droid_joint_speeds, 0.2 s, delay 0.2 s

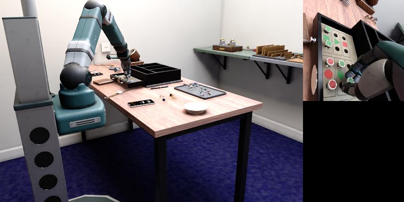R joints -53 38 90 12 -4, 451 536 58, 6 2 -100, 56 83 5, 9, tips 15 34 124, 21 58 126, 3 58 126. Torso joints 469. Base. Camera -80 -1011 419, 39 87 -31, 91 -42 -3

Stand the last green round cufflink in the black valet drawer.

[-0.01, 0.01, 0.02, -0.04, 0.01, 1.00, 0.000, 0.000, 0.000, 0.000, 0.000, 0.000, 0.000, 0.000, 0.000, 0.000, 0.000, 0.000, 0.00]
